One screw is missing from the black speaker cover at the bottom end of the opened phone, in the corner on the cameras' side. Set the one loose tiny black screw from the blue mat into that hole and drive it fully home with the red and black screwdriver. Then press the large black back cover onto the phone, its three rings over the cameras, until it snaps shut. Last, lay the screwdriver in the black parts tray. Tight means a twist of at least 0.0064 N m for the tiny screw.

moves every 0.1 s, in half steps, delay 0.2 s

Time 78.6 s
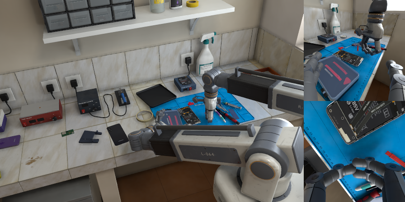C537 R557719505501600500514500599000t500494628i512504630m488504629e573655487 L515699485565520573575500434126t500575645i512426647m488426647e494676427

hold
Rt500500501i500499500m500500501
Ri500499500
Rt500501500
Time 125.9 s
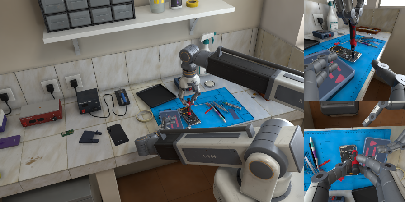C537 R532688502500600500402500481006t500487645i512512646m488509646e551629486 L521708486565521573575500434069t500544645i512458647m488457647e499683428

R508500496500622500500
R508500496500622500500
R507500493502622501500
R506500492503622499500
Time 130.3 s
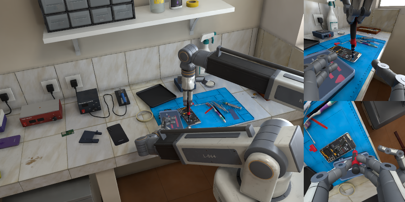C537 R530687500500600500495500400007t500487645i512512646m488510647e550628485 L521708486565521573575500433069t500544645i512458647m488457647e499683428

R502498494500428500500
hold
R503496499500496500500
R503496499
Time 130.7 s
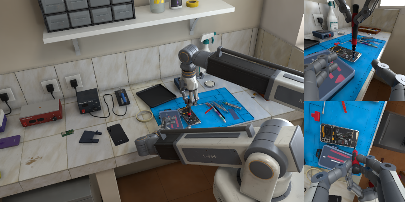C537 R530687499500600500555500416007t500487645i512512646m488510647e550628483 L521708486565521573575500434069t500544645i512458647m488457647e499683428

hold
R503498502
R505498503
hold
R503498499
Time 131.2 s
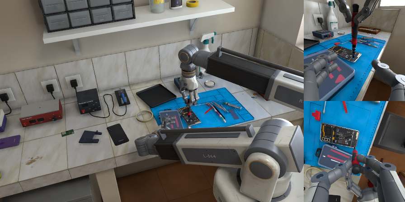C537 R530687500500600500556500417006t500487645i512512646m488510647e550628484 L521708486565521573575500433069t500544645i512458647m488457647e499683428

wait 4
R503498499
R502500501
R500504500
R501504498
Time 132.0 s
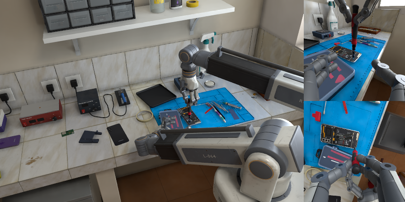C537 R531687500500600500556500417006t500487645i512512646m488510647e550628484 L521708486565521573575500433069t500544645i512458647m488457647e499683428

R502502497
hold
R503500499
hold
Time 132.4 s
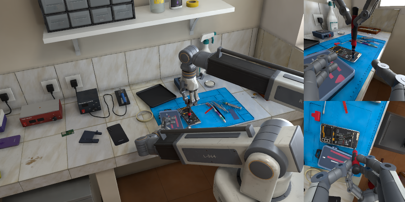C537 R531688500500600500556500417006t500487645i512512646m488510647e550629484 L521708486565521573575500433069t500544645i512458647m488457647e499683428

hold
R501496498
R501492498
hold
R502494497
R502498497
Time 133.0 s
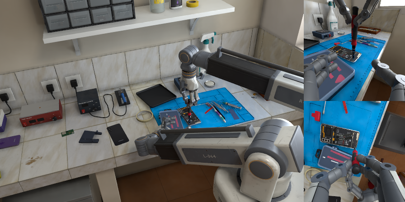C537 R531687500500600500556500417006t500487645i512512646m488510647e550629484 L521708486565521573575500433069t500544645i512458647m488457647e499683428

R503500499
R503504499
hold
R501500498
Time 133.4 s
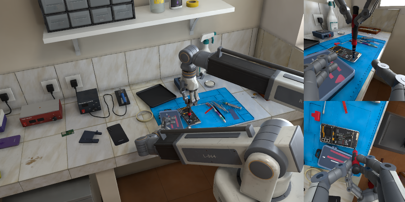C537 R531687500500600500556500417006t500487645i512512646m488510647e550629484 L521708486565521573575500433069t500544645i512458647m488457647e499683428

hold
hold
hold
R502500501500548500500
R503500502500598500500
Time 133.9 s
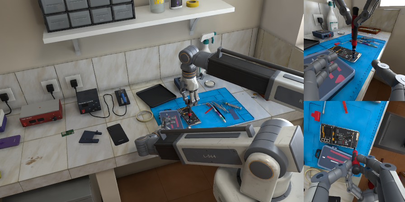C537 R531688500500600500556500417006t500487645i512512646m488510647e550629484 L521708486565521573575500434069t500544645i512458647m488457647e499683428

R505500503502620501500
R505500503502620501500
R503500502500622500500
R503500502500622500500
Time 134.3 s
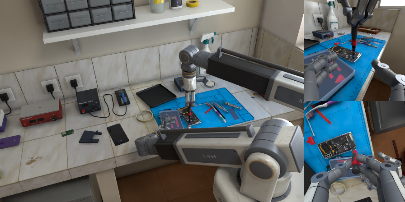C537 R531688501500600500494500400006t500487645i512512646m488510647e550629484 L521708486565521573575500433069t500544645i512458647m488457647e499683428

R506500502500622500500
R506500502502622501500
R507500500502622501500
R507500497500622500500
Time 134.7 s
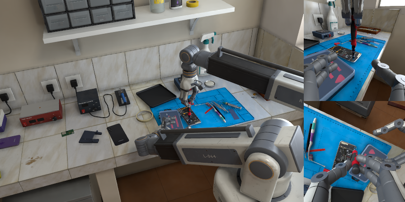C537 R532688501500600500419500441006t500487645i512512646m488510647e551629485 L521708486565521573575500433069t500544645i512458647m488457647e499683428

R507500497500622500500
R505500496500622500500
R505500496502622501500
R503500495500622500500
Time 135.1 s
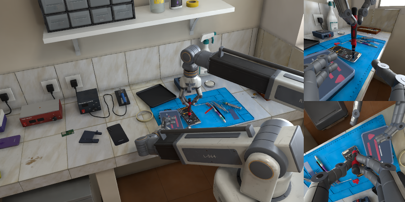C537 R533688501500600500403500524006t500487645i512512646m488510647e552629485 L521708486565521573575500434069t500544645i512458647m488457647e499683428

R504500493500622500500
R502500494501622498500
R502500494503622499500
R499500494502622501500
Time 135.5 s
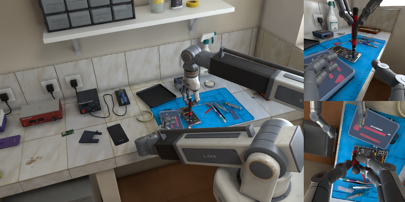C537 R533688500500600500457500590006t500487645i512512646m488510647e552629484 L521708486565521573575500433069t500544645i512458647m488457647e499683428

R499500494502622501500
R499500494500622500500
R498500496500620500500
R498500496502620501500
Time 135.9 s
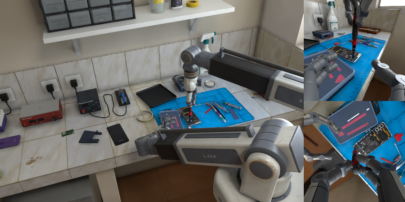C537 R533688499500600500542500591006t500487645i512512646m488510647e552629483 L521708486565521573575500433069t500544645i512458647m488457647e499683428

R497500498502622501500
R497500498500622500500
R497500501500622500500
R497500501500614500500
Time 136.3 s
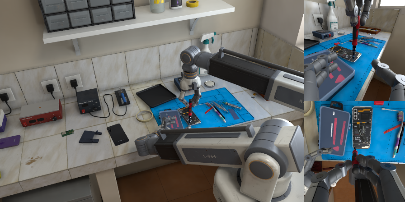C537 R532688499500600500596500526006t500487645i512512646m488510647e552629483 L521708486565521573575500434069t500544645i512458647m488457647e499683428

R500498500500574500500
R500496500500530500500
R501492498
R501488498500492500500
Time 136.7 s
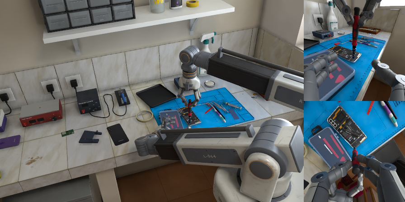C537 R531688499500600500593500463006t500487645i512512646m488510647e551629483 L521708486565521573575500434069t500544645i512458647m488457647e499683428

R504490498500450500500
R506494499500408500500
R507498497500386500500
R507498497500380500500
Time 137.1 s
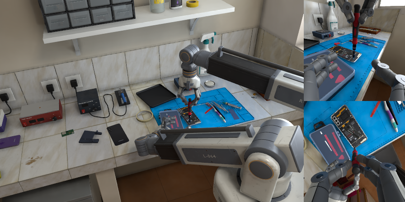C537 R531687499500600500599500485006t500487645i512512646m488510647e551628483 L521708486565521573575500433069t500544645i512458647m488457647e499683428

R506498499500378500500
R506496502497380501500
R506496502497380501500
R506498502500380500500
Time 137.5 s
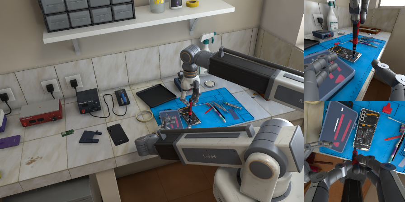C537 R532687499500600500575500566006t500487645i512512646m488510647e552628483 L521708486565521573575500433069t500544645i512458647m488457647e499683428

R504498501500380500500
R503498502500380500500
R502496504498378499500
R502496504498378499500
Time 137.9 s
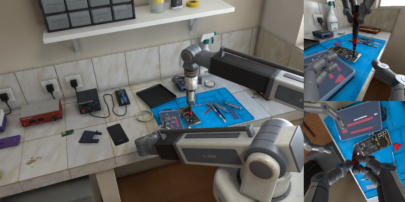C537 R533687500500600500498500600006t500487645i512512646m488510647e552628483 L521708486565521573575500433069t500544645i512458647m488457647e499683428

R501496503499380502500
R501498503499380502500
R499498502500380500500
R498498503498380499500
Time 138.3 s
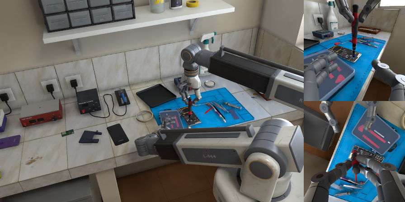C537 R533687501500600500422500563006t500487645i512512646m488510647e552628484 L521708486565521573575500434069t500544645i512458647m488457647e499683428

R497498501498380499500
R497498501500380500500
R497496498500378500500
R497496498500378500500
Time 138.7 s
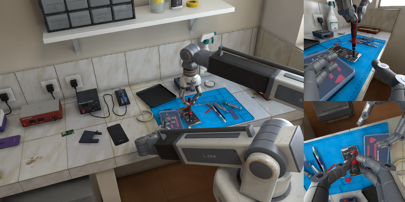C537 R532687501500600500402500480006t500487645i512512646m488510647e551628485 L521708486565521573575500434069t500544645i512458647m488457647e499683428

R498496496498380499500
R498498496498380499500
R498498496499380502500
R501498496499380502500
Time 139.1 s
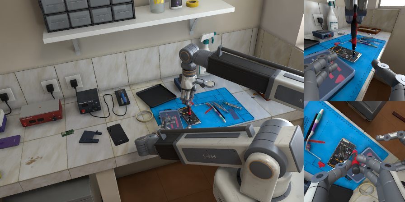C537 R531687501500600500453500412006t500487645i512512646m488510647e551628485 L521708486565521573575500434069t500544645i512458647m488457647e499683428

R502496494500380500500
R502496494500388500500
R501496496500428500500
R501498498500472500500
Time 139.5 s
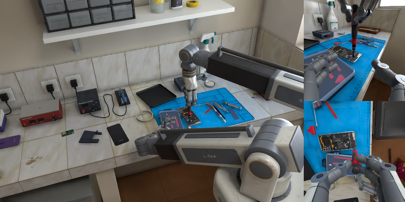C537 R531687500500600500537500407006t500487645i512512646m488510647e550628484 L521708486565521573575500434069t500544645i512458647m488457647e499683428

hold
hold
R503498499
R503500499
R503502499
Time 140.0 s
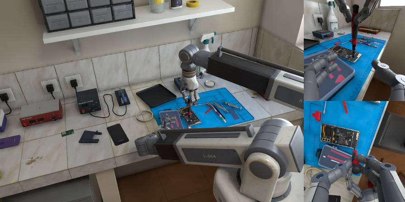C537 R531687500500600500556500417006t500487645i512512646m488510647e550628484 L521708486565521573575500434069t500544645i512458647m488457647e499683428

R501504498
R501504498
R501502498
hold
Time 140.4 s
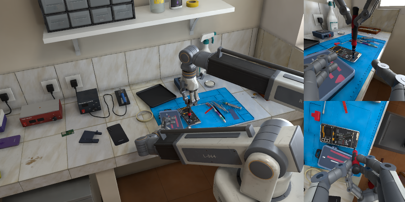C537 R531688500500600500556500417006t500487645i512512646m488510647e550629484 L521708486565521573575500434069t500544645i512458647m488457647e499683428

hold
R502502501500548500500
R502502504500596500500
R504500505500620500500
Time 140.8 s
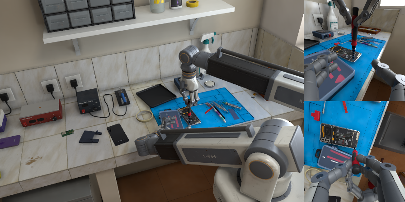C537 R531688500500600500553500415006t500487645i512512646m488510647e550629484 L521708486565521573575500434069t500544645i512458647m488457647e499683428

R505500503500622500500
R505500503500622500500
R505502503502622501500
R504502501503622499500
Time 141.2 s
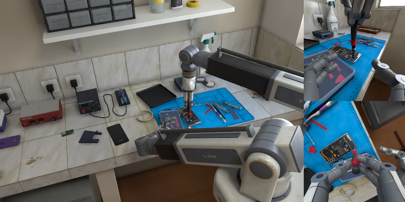C537 R531688501500600500472500404006t500487645i512512646m488510647e550629485 L521708486565521573575500434069t500544645i512458647m488457647e499683428

R506500499500622500500
R507500500500622500500
R507502500500622500500
R507500497500622500500
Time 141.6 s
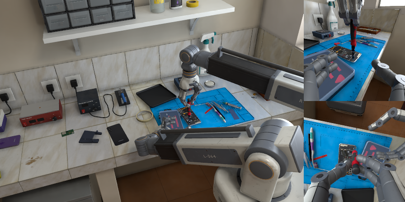C537 R532688501500600500408500460006t500487645i512512646m488510647e551629485 L521708486565521573575500434069t500544645i512458647m488457647e499683428

R507500497502622501500
R505502496502622501500
R506500494500622500500t500507497m500495498
R504500493500622500500
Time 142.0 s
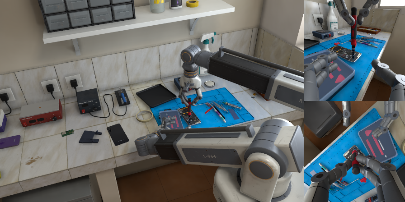C537 R533688501500600500411500545006t500488645i512512646m488510647e552629485 L521708486565521573575500434069t500544645i512458647m488457647e499683428

R502502494500622500500
R502502494500622500500
R502500494501622498500
R500500493501622498500
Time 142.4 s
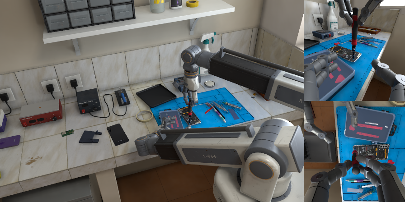C537 R533688500500600500478500597006t500487645i512512646m488509646e552629484 L521708486565521573575500433069t500544645i512458647m488457647e499683428

R497500493502622501500
R498500496502622501500
R498500496502622501500
R497500498500622500500
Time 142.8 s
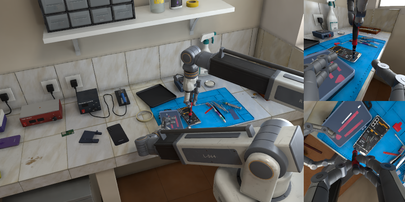C537 R533688499500600500552500586006t500487645i512512646m488509646e552629483 L521708486565521573575500433069t500544645i512458647m488457647e499683428

R497500498500620500500
R496500499500622500500
R497500501502614501500
R500498500500574500500
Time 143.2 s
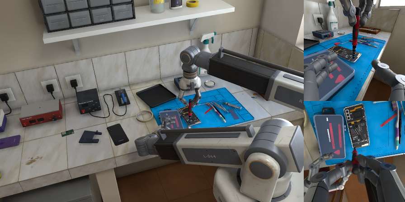C537 R532688499500600500600500505006t500487645i512512646m488509646e551629483 L521708486565521573575500434069t500544645i512458647m488457647e499683428

R501496498
R501492498500506500500
R501490498500492500500
R504490498500452500500
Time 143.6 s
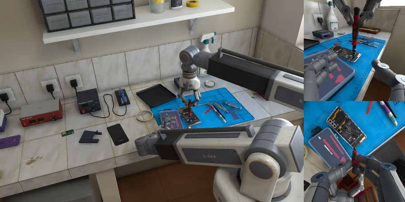C537 R531688499500600500593500462006t500487645i512512646m488509647e551629484 L521708486565521573575500434069t500544645i512458647m488457647e499683428

R506494499500408500500
R507496497500384500500
R506498499500380500500
R507498500500380500500
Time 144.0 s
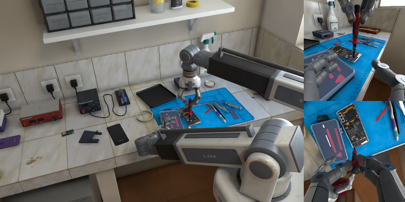C537 R532687499500600500600500505006t500487645i512512646m488509647e551628483 L521708486565521573575500433069t500544645i512458647m488457647e499683428

R507498500498380499500
R506496502498380499500
R505496503499380502500
R505498503499378502500
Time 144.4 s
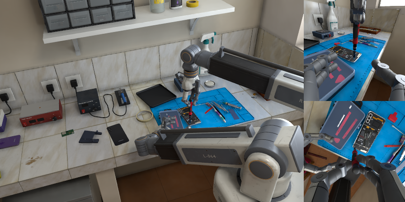C537 R533687499500600500560500580006t500487645i512512646m488509647e552628483 L521708486565521573575500434069t500544645i512458647m488457647e499683428

R503498502500378500500
R501498503498380499500
R501496503498380499500
R499496504500380500500
